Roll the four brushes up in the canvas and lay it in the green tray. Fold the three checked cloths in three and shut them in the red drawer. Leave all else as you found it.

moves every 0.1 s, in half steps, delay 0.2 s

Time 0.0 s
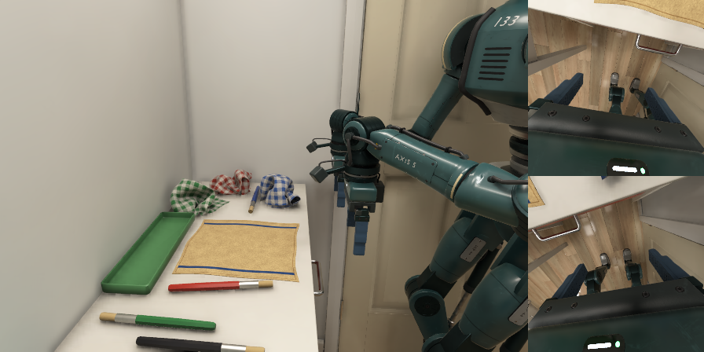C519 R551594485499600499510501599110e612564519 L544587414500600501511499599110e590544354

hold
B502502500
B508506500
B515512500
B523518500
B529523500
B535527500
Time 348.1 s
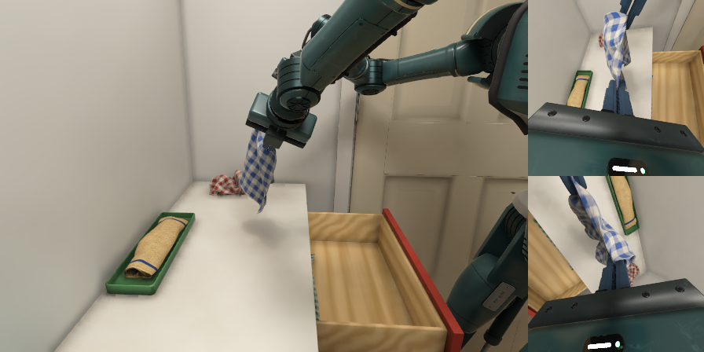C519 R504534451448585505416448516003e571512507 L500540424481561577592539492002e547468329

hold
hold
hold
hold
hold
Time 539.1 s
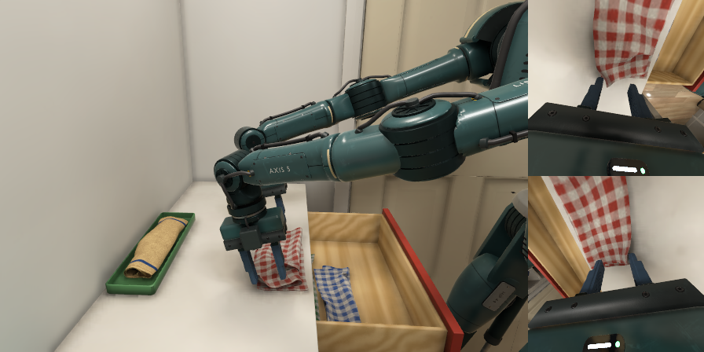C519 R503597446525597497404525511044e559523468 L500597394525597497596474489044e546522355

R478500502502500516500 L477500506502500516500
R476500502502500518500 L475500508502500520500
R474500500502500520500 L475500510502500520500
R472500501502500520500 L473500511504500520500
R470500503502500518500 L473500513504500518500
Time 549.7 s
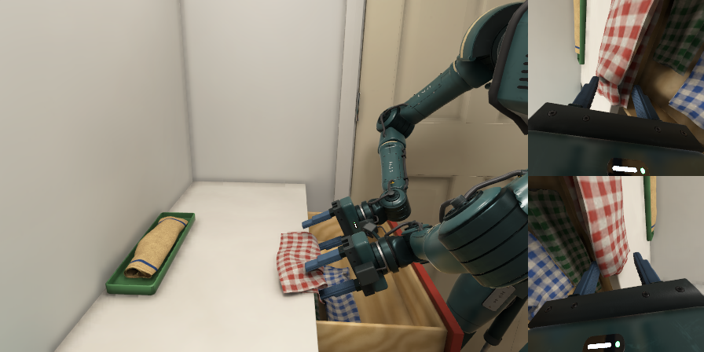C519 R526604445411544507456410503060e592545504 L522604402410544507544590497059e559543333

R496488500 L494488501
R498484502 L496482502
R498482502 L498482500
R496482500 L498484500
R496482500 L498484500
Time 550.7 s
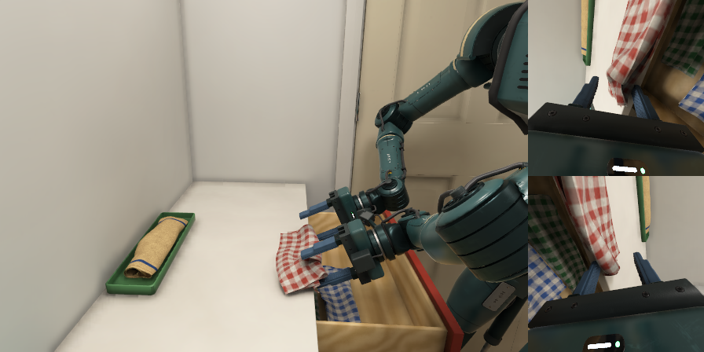C519 R524598445411545507455411503060e591542506 L520598402410544508544590497059e557540331

R498500500
hold
hold
hold
hold
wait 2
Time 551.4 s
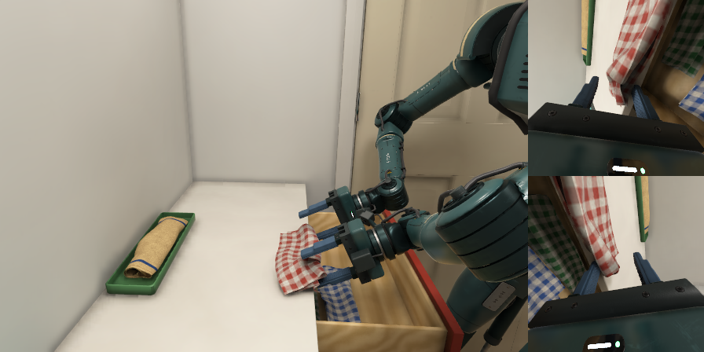C519 R523597445411544507456410503060e591542506 L520598402410544508544590497059e557540331

R504500500
R506500501 L502500500
R508500501 L504500498e496496502
R508500499 L506500499
R508500499 L506500501
R506500499 L508500501
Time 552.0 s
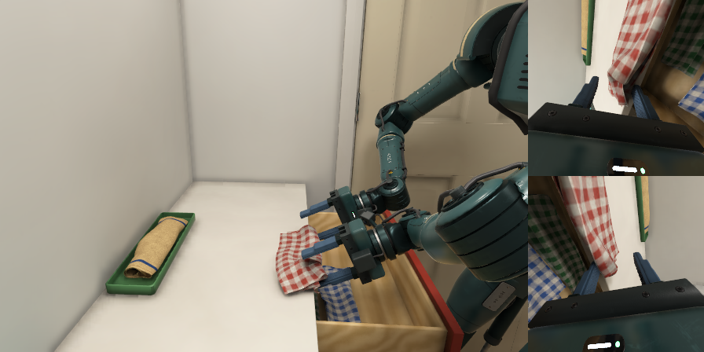C519 R524597445411544507456410503060e591542507 L520598402410544508544590497059e557540332

R506500499 L506500499
R506500499 L504500498
R506500501 L504500500
R504498500
hold
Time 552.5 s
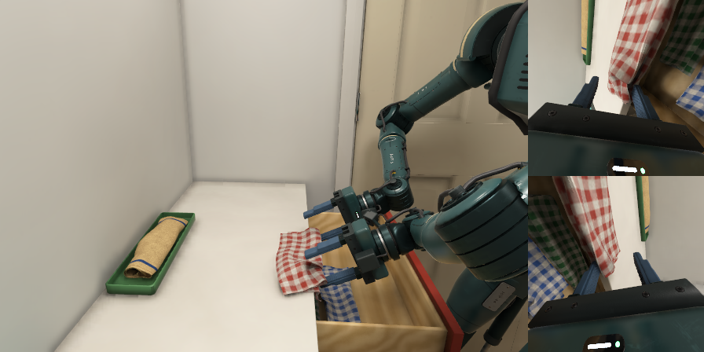C519 R526597444411544507456410503060e592543507 L522598402410544508544590497059e557540331

hold
hold
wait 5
R506498499500500500524 L506498499500500500524
R514498499e500496502 L512498499
R520498498 L516498498
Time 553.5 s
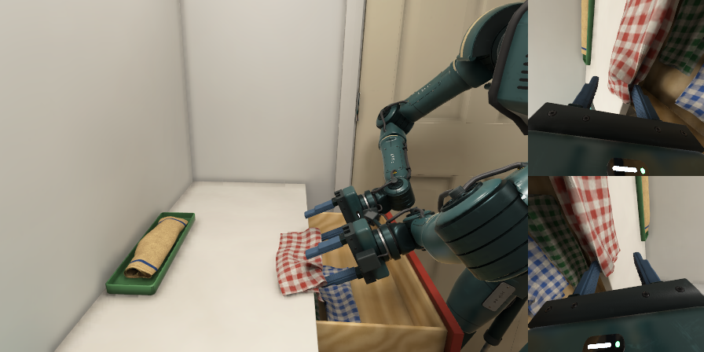C519 R527597444411544507456410503060e592543507 L522598402410544508544590497059e557540332

R520498496 L518498498
R518510498 L516506498
R512522499 L512518497
R504528498 L504526498
R498530500 L498530502
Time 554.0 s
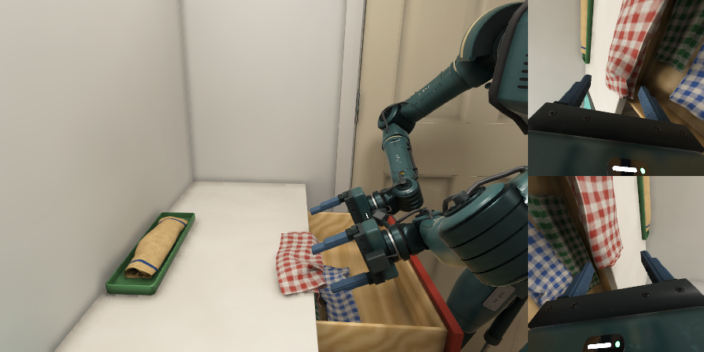C519 R532598444411544507456410503084e593543507 L527598401410544508544590496083e558541331

R490530501 L490528503
R480526502 L484524502
R472516503 L478518502
R469508505 L474512502e493494509
R470504503 L474506503
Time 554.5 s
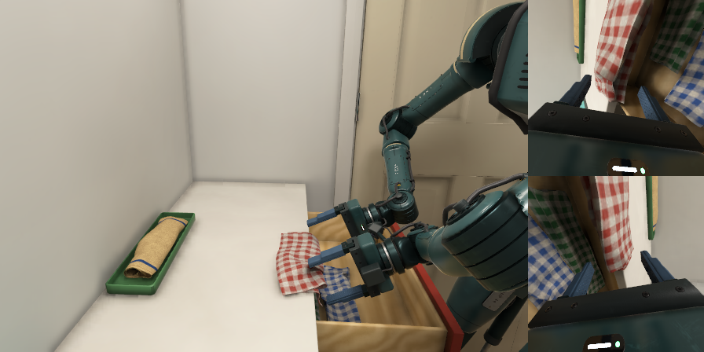C519 R529606444411544507456410503084e594546504 L524605402410544507543590497083e560544333

R472502503 L476500504
R478500502e486494495 L482500502
R486500501e488494497 L486500501
R494500501
R498500502
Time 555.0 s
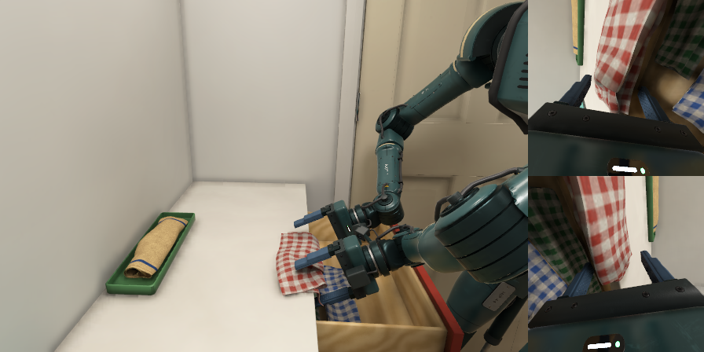C519 R522607445410544507456410503084e591545503 L518607402410544507544590497083e559543335

hold
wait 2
R502498500 L500498500
R500496500 L500496500
R498494502 L500492500
R498492502 L500490500
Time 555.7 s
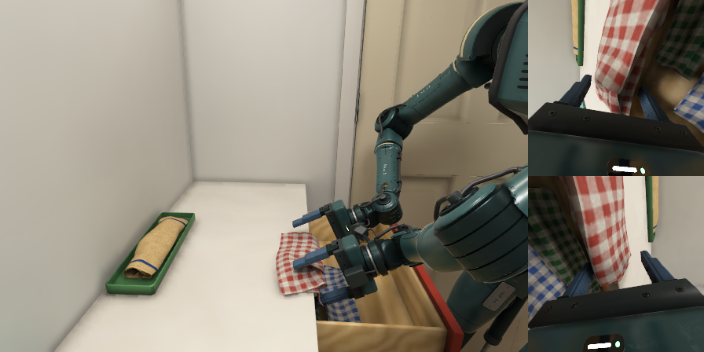C519 R521606445411544507456410503084e590545503 L518606402410544508544590497083e559543335

R498490500 L500490500
R498490498 L500492500
R498490500 L500492500
R500492500 L502490500
R504494498 L504492498
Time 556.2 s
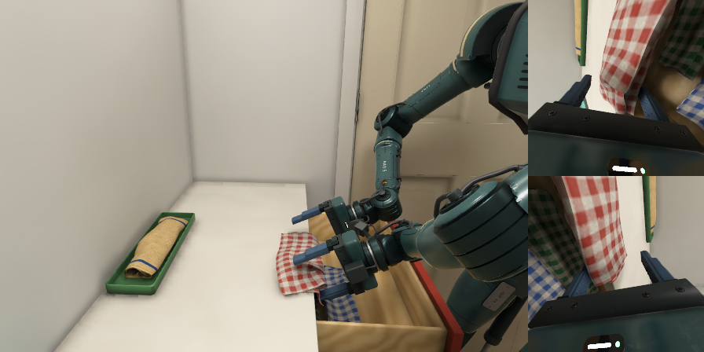C519 R521604445411544507456410503084e590544504 L518604403410544508544590497083e558542334

R508494499 L504494498
R510494499 L504494500
R508494499 L504492500
R508494499 L504492498
R506492499 L504492498
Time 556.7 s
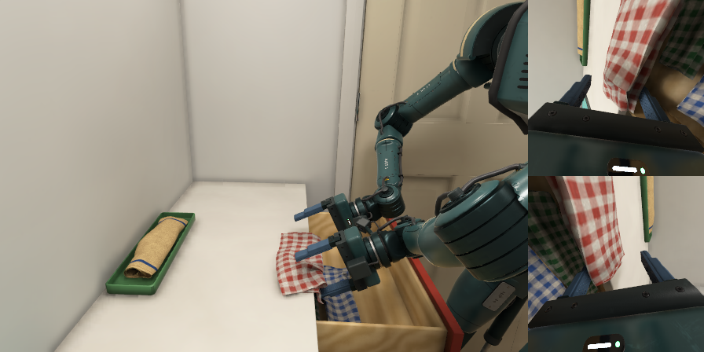C519 R522602445411544507456410503084e590543505 L519602402410544508544590497083e558541333

R504490500 L504492500
R502490500 L502490500
R502490500 L502490500
R502490498 L502490500
R502490500 L502490500
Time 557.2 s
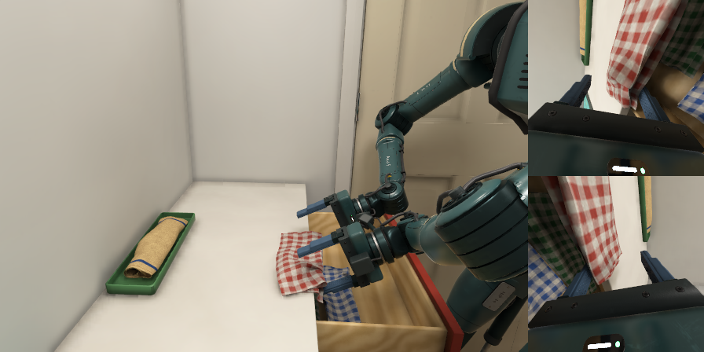C519 R524600445411544507456410503084e591543506 L520599402410544508544590497083e557540332

R502490500 L502492500
R502490500 L502492500
R502492500 L500492500
R502496500
R502498500 L500498498
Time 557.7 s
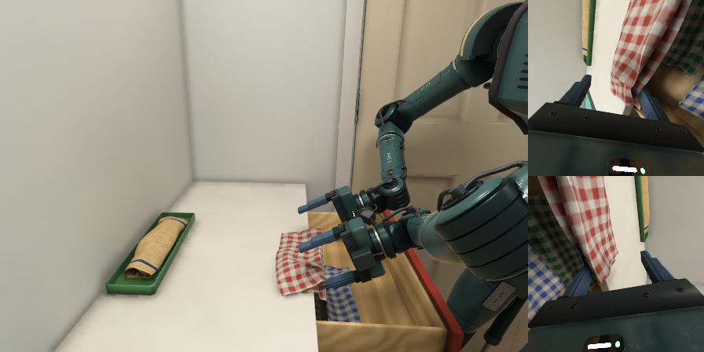C519 R524597445411544507456410503084e591542507 L520597402410544508544590496083e557540331

hold
hold
hold
R502502500500500500492 L502504500500500500492
R504506500 L504506500
R506510501502500500492 L506508501500500500492
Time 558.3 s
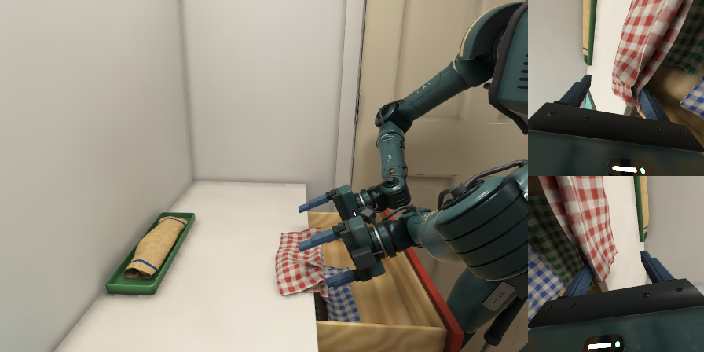C519 R525596445411544507456410503084e591542507 L520596402410544508544590497083e557539331

R506510499500500500492 L506510499500500500492
R506512499500500500492 L506512499500500500492e500502504
R506512501500500500492 L506514501500500500492
R506514501500500500492 L504514500500500500492
R506514501500500500492e498500496 L506512499500500500492
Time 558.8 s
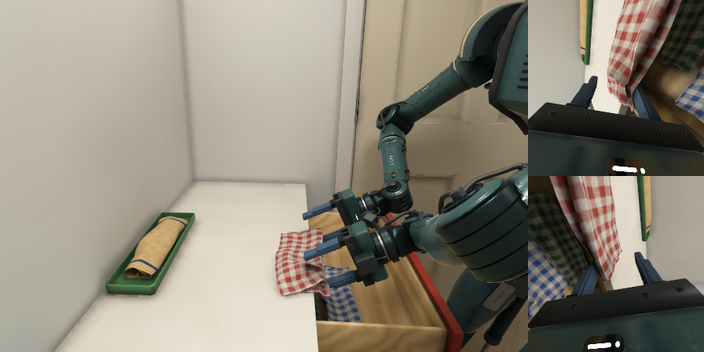C519 R526599445411544507456410503060e592543506 L522599402410544507544590497060e557540332

R506512499500500500492 L506512499500500500492
R504508498500500500492 L506510501500500500492
R504508498500500500492 L504508500500500500492
R502504500500500500492 L502504500500500500492
R502502500500500500492 L500502500500500500492
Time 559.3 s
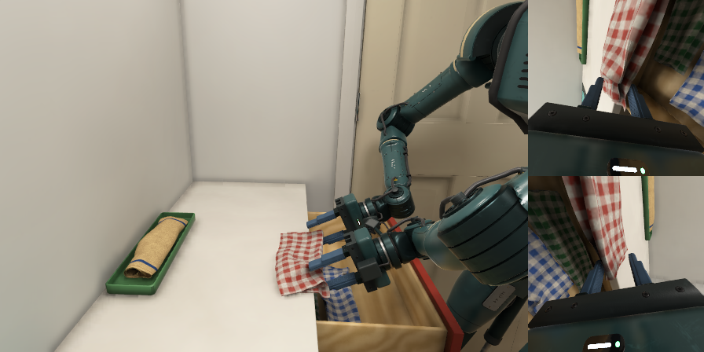C519 R528602445411544507456410503040e592544505 L523602402410544507544590497040e559542333

R500500500500500500492 L500500500500500500492
R500500500500500500492 L500500500500500500492
R500500500500500500492 L500500500500500500492
R500500500500500500492 L500500500500500500492
R500500500500500500492 L500500500500500500492
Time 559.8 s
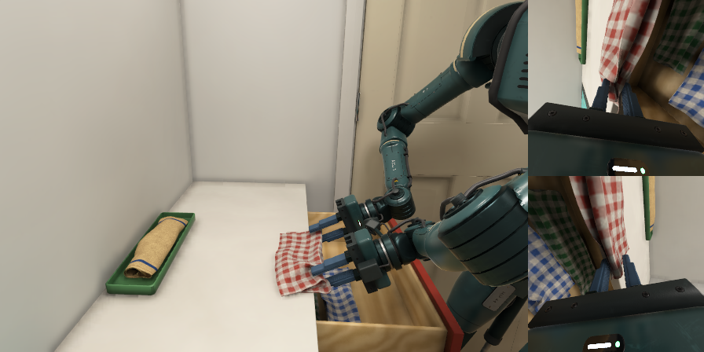C519 R528603445411544507456410503020e592544505 L523603402410544507543590497020e559542333

R500500500500500500493 L500500500500500500494
R500500500500500500495 L500500500500500500496
R500500500500500500497 L500500500500500500497
L500500500500500500497
R500500500500500500497
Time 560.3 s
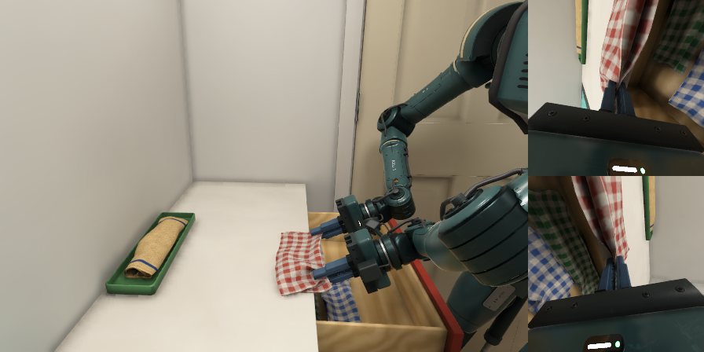C519 R528603445411544507456410503004e592544505 L523603402410544507543590497004e559542333

hold
hold
R504496500 L506498499
R510492501 L512496499
R516490500 L520492498
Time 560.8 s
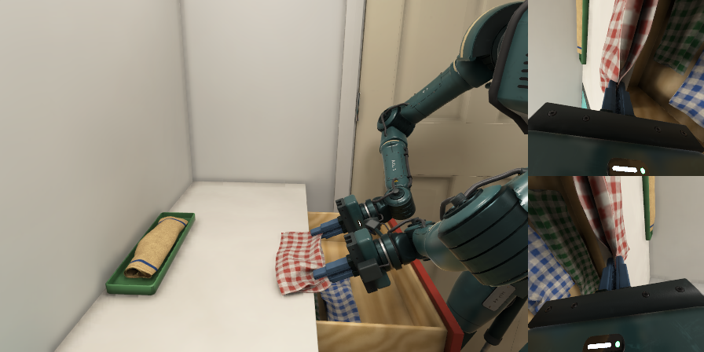C519 R528603445410544507456410503004e592544505 L523602402410543508543590497004e559542333

R520488498 L526488497500500498500
R526490498498500496500 L530488497499498494500
R532494499499500490500 L534492497499498490500
R536498497499500486500 L536496497499500488500e498500496
R536500497499500486500 L536500497499500486500e498498496
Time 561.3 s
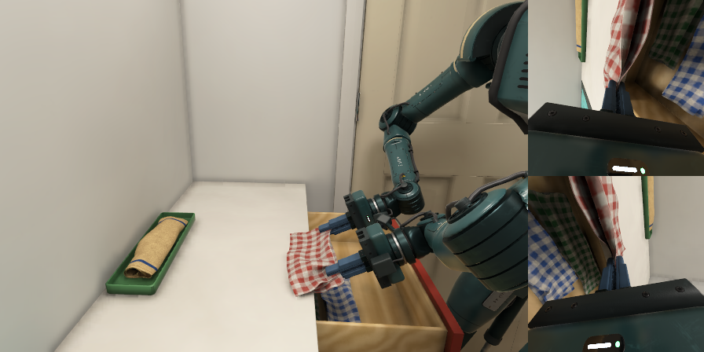C519 R534600444412546507454411504004e594544507 L530600401412547507546588496003e560543332

R532502499500500484500 L532502497500500484500
R528502499498500482500 L528502499498500482500
R524504498498502480500 L524504498498500480500
R522504500498502480500e491490505 L522504500498500480500
R522504500498500480500 L522504500498500480500
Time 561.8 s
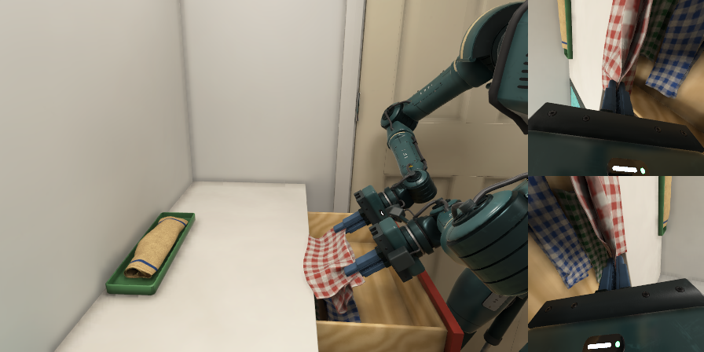C519 R543600444420559506441420504004e596543510 L540600401420560506559580495003e560543330

R520504500498500478500 L520504500498500480500
R520504500498500478500 L520502500500500480500
R520502500498500480500 L522504498498500480500
R522504500500500480500 L522504500498498478500
R522504500500500478500 L522504500498498478500
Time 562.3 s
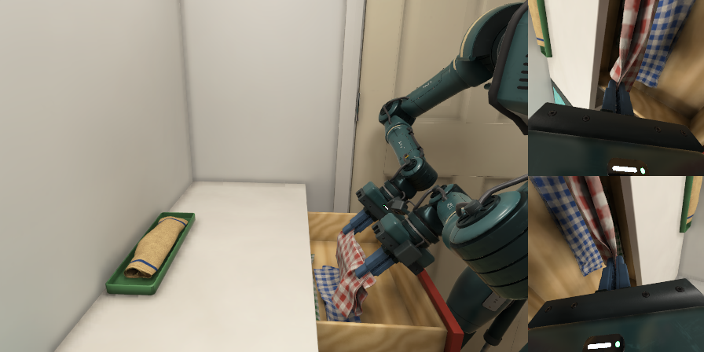C519 R549601444433574505426433506004e595540512 L546601400433574506574567494003e560542328

R520504500498502478500 L520504500498500480500
R520504502498502478500 L520504500498500480500e494492497
R518506502498500480500 L518504502498500478500
R516506502498500480500 L518506504498500478500
R516506504498500478500 L516508502500500480500
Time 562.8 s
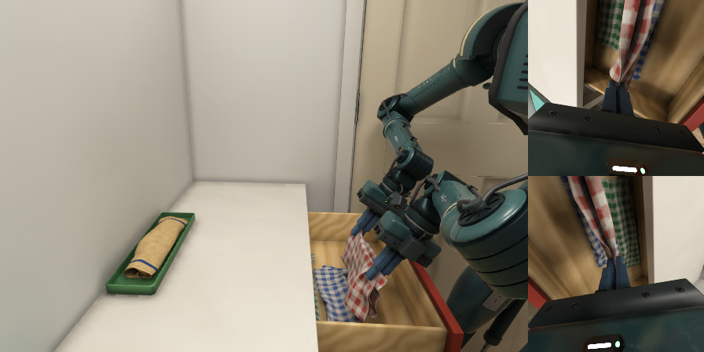C519 R554602444448585505415448507004e594538513 L551602400448585504585552493003e559541327

R516508504498500478500 L516508502500500480500
R516508504498500480500 L516506504498500480500
R516506504498500480500 L516506504498500480500
R516506504498500478500 L516506504498500478500
R516506504498502478500 L516506502498500478500
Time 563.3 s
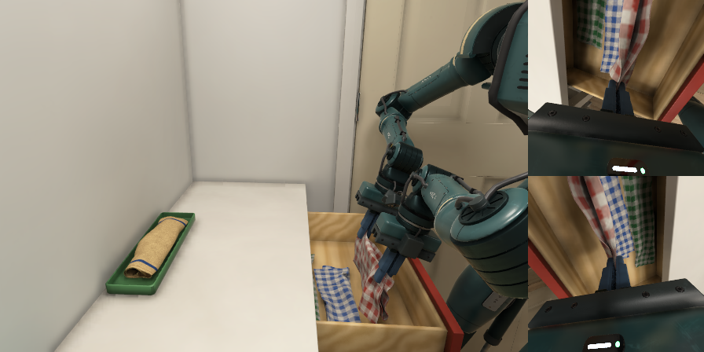C519 R559604444468595503406468507004e593536514 L556604401468595503594533493003e559541326

R518506504498500480500 L516506504498500480500
R518506504498500480500e490488501 L518508502498500480500
R516508504498500478500e490490499 L518508504498500480500
R516510504498500478500 L516508504498500478500
R518512504500500480500 L518512504498500478500
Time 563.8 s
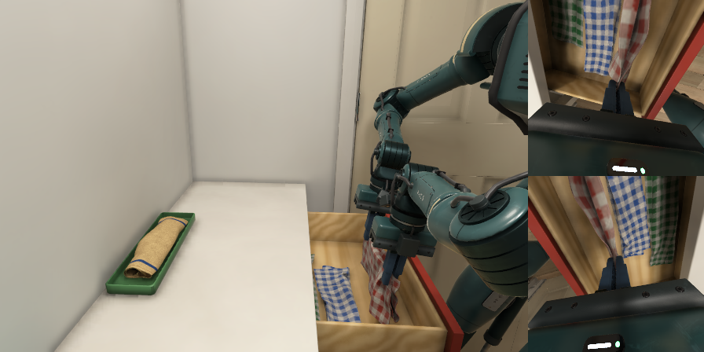C519 R564605445487599501401487508004e591533515 L561606402487599501599513492003e559541327

R518514504500500480500 L518514504498500480500
R518516504498500478500 L518516504498500480500
R518516504498500480500 L518516504500500480500
R516514504498500482500 L516514504500500480500
R516512504498502482500 L514514503498500482500
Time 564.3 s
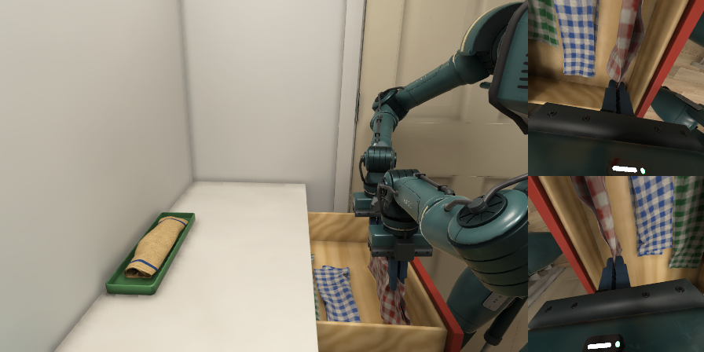C519 R569609446508600500401508508004e590533514 L566609403508600499599492492003e560542329

R512510503499502486500 L512510503497500486500
R508508503499500490500 L508506503499500492500
L504504500500500496500
hold
hold
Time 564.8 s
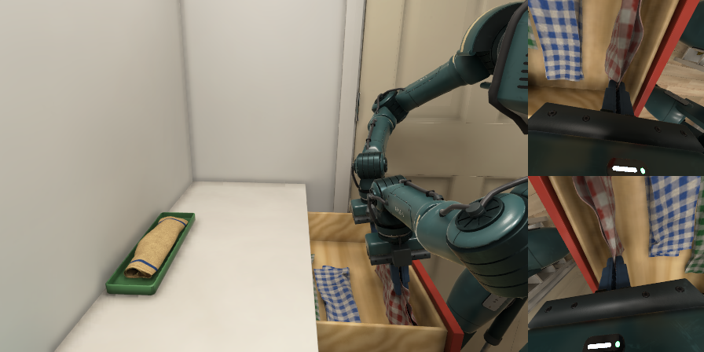C519 R572612447521598498403521508004e590534512 L569612404520598498598480492003e561544331

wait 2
R504502500500500498500 L502502498500500498500
R508506501500500496500 L506506499500500496500
R512510499501500494500 L510510499499500494500
R516512498499500492500 L512512499499500492500
R518512498499500490500 L514512497499500490500
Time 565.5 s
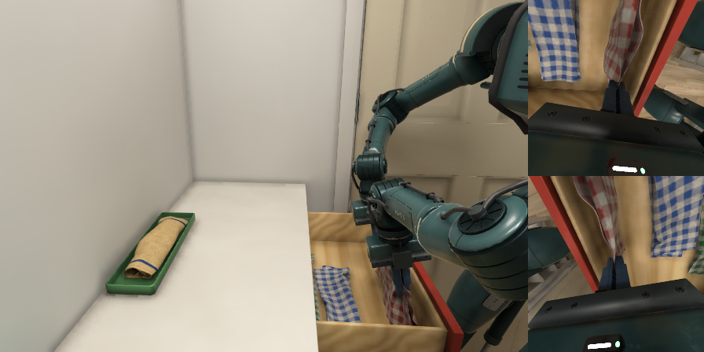C519 R573613447523597498403523508004e590535512 L570613404523597499597477492003e561544331

R516514498499500490500 L512512497499500490500
R510516499499500492500 L508516499499500492500
R504516500501500494500 L502516500499500494500
R498516502501500494500 L496518500500500496500
R494518501 L492518501500500496500
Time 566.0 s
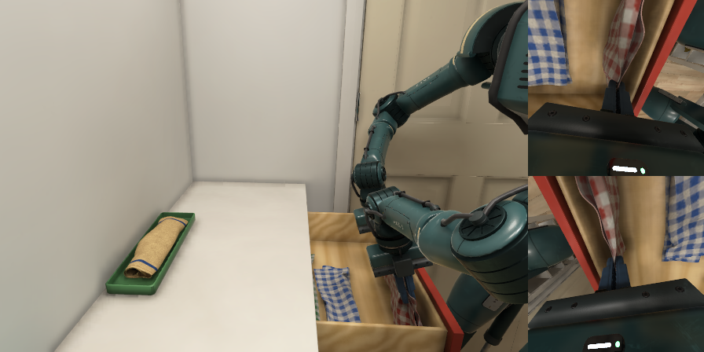C519 R577617447530595498405530508004e590537511 L573617404531595498595469493003e563546332

R490520501500500498500 L492518501
R490520503500500496500 L492520501498500498500
R490516503 L490518499500500496500
R488514501500500498500 L488516501500500496500
R486514501500500496500 L486516501500500496500
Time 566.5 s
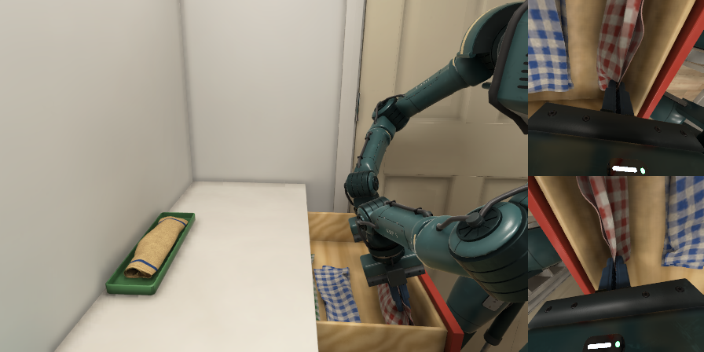C519 R575622447534594498406534508004e589539508 L570622404534594497594466493003e563548334

R484514502498500496500 L486514501498500496500
R484514502498500496500 L486512501498500496500
R484514502500500496500 L486512501
R484512502500500496500 L486514501500500496500
R484512502500500496500 L486514501
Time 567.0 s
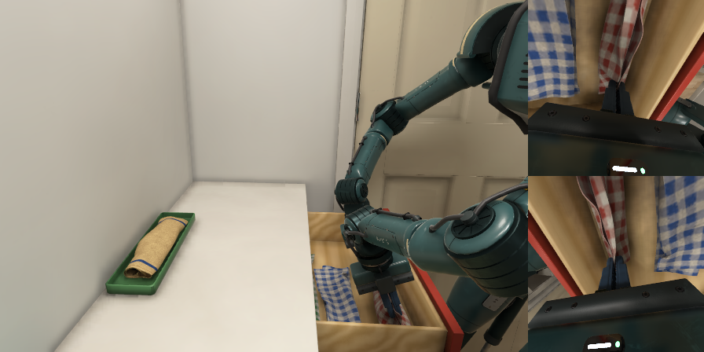C519 R571626447537593497408537507004e587541505 L567626404537593497592462493003e564548337

R484512504500500496500 L486512501498500496500
R484512502501500494500 L486512501499500494500
R484512502 L484512500
R484512502498500496500 L484514500500500496500
R484512502499500494500 L486514503499500494500
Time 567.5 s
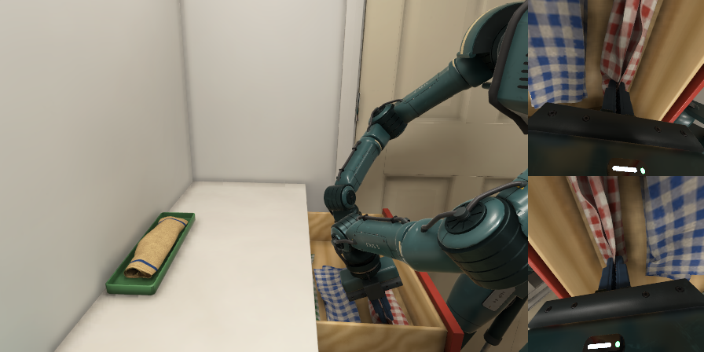C519 R566630448541591497409542507004e585542500 L563630405541591497591458493003e564549341

R484512502501500494500 L486514503
R486512503500500496500 L486510501500500496500
R486510503500500496500 L488508499500500496500
R490508503 L490508501498500496500
R494504501500500498500 L494506501
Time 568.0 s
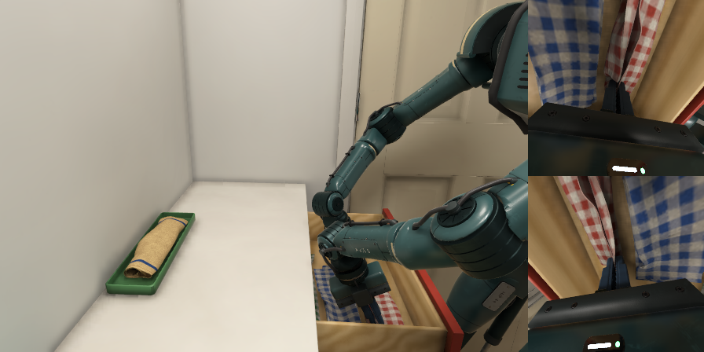C519 R562633448545589497411546507004e582544495 L559633405546589497589454493003e564549347

R498502502 L496504500
hold
R500500500
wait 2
R502496500 L502496498
R504490500 L504490498
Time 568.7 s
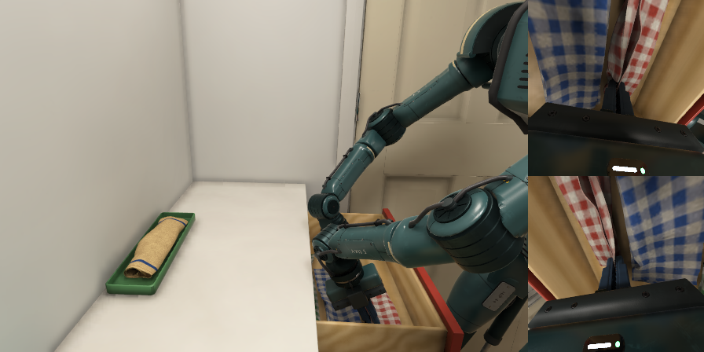C519 R560634449547588497412547507004e581545492 L557634406547588496588453493003e564550350

R506482501e497488514 L504482500
R506478501 L506478499e489490485
R506474501 L506474499
R508472499 L508472499
R508472499 L508472497
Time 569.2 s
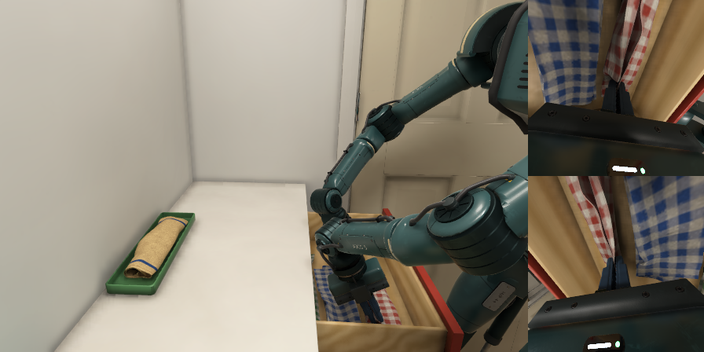C519 R562630449547588497412547507004e581542495 L558630405546589496588453493003e563548347

R510474499500500498500 L510472499500500498500
R514474497 L512474499
R516474498 L512474497
R514474499498500498500 L514474499500500498500
R514476499 L514474499
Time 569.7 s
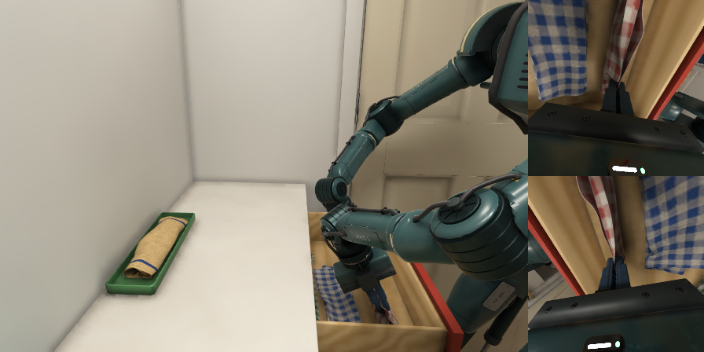C519 R565622448547588497412547507004e582540500 L561623405547588496588453493003e561547342

R518478498500500496500 L516476498
R520480496 L518480498500500498500
R522482496 L520484498500500496500
R524484498500500498500 L524486498
R526488498 L524486498
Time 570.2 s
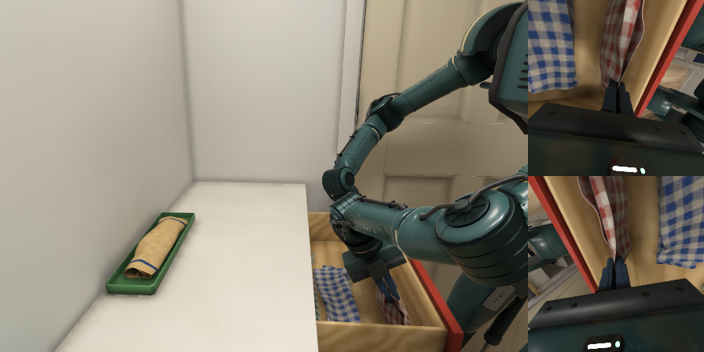C519 R570616447548587497413548507004e583538504 L566616404548588497587452493003e561545337

R524490496 L520488496498500498500
R516492498498500498500 L514492497
R510494499 L510494499500500498500
R506496499500500498500 L506498501
hold
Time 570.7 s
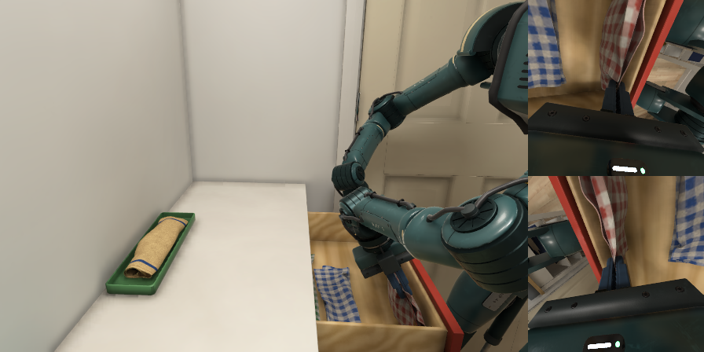C519 R575613447549587496413550507004e586537507 L571613404549587496587450494003e561546335

hold
hold
hold
hold
hold
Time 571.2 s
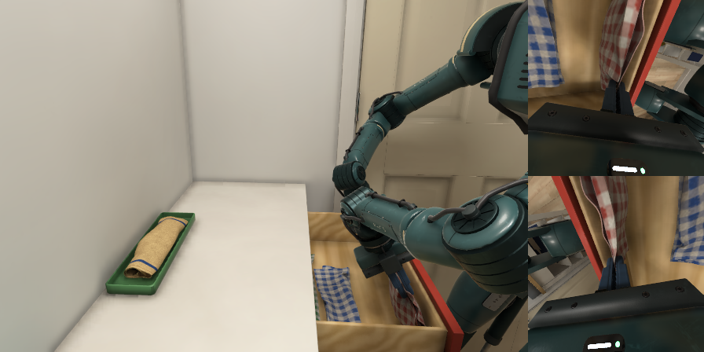C519 R576612447550587497414550507004e586537507 L571613404550587496586450493003e561546335

hold
hold
hold
R504502500 L504502498
R508504499 L508504499
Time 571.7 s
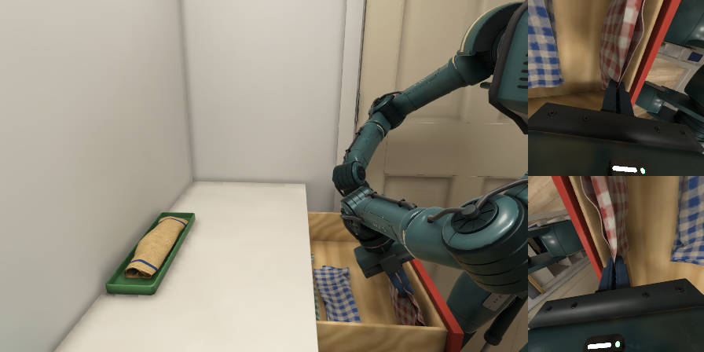C519 R576612447550587497414550507004e586537507 L571613404550587496586450493003e561546335

R512506499 L512506497
R512506499 L514506497
R510510499 L512508499
R508512501 L510510499
R502514500 L504514500
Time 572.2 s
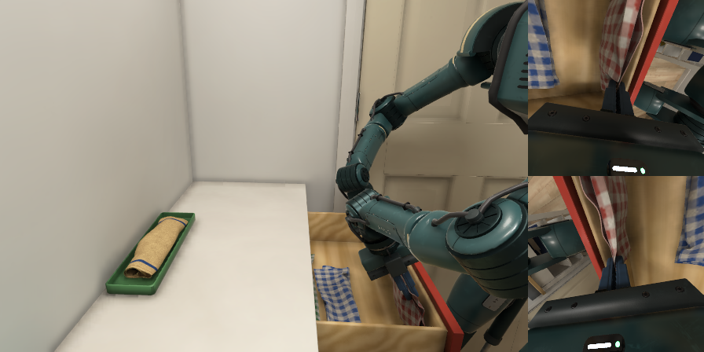C519 R578614447550587496414550507004e587537507 L574614404550587497586450493003e562547334

R496514502 L496516500
R490514501 L490514501
R488514501 L488512501
R486514501 L486514501
R486512501 L486514501
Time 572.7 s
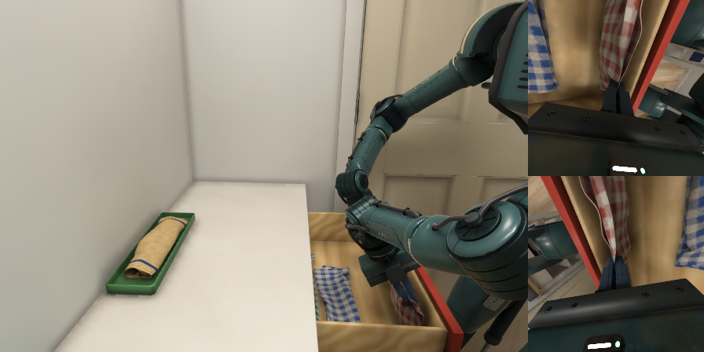C519 R578618447550587497414550507004e587539506 L574618404550587496586450493003e563548335

R486512503 L486514501
R488514503 L486512503
R486512501 L486510503
R484510502 L486510501
R484508502 L484510500
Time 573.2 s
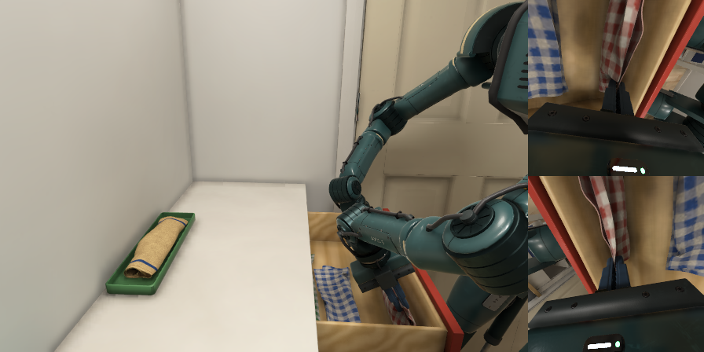C519 R574622447550587496414550507004e586540503 L570622404550587497586450493003e563548338

R484506502e489496493 L484508502
R482506502 L484506502
R482508502 L484508500
R484508502500500502500 L484510500500502502500
R482510502500500504500 L484510502500500504500e493494509
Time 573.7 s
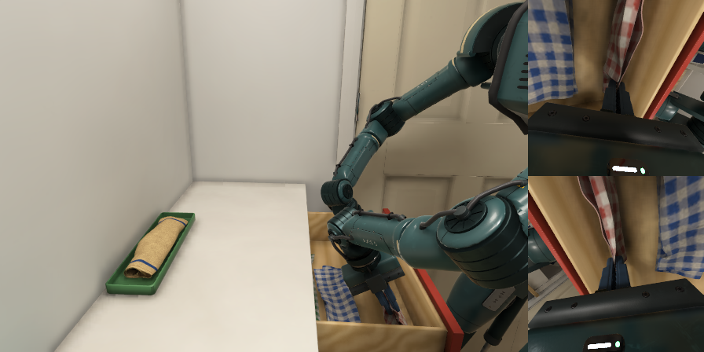C519 R569624448550587496414550507004e583540501 L565624405550587497586450493003e563548340

R482510502501500506500 L484510502499500506500
R482510502501500506500 L484510500501500506500
R484512502501500506500 L484512500502500504500
R484512502 L484512500500500504500
R486512503500500504500 L484512502499500506500
